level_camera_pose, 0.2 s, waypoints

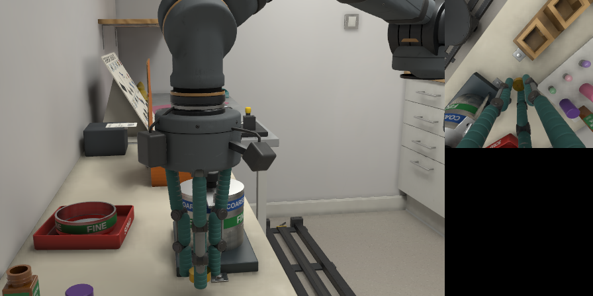R -30 285 545, -1 100 -1, 6 -1 -100, 25. Camera 325, 0 23 97, 100 1 0
R492571386499600499506499400025

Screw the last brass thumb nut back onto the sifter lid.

R493562388499600499581500441016
